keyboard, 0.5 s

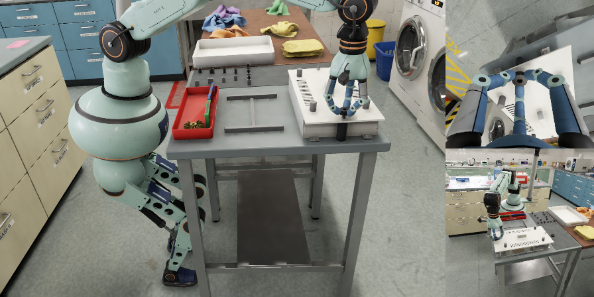R 281 427 817, 0 100 0, -56 0 83, 20, tips 0 -17 146, 15 9 146, -18 10 146. Base. Camera 513, -4 54 84, 100 7 0

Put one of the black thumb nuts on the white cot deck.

> f7 e64 x14 index 0 1 0
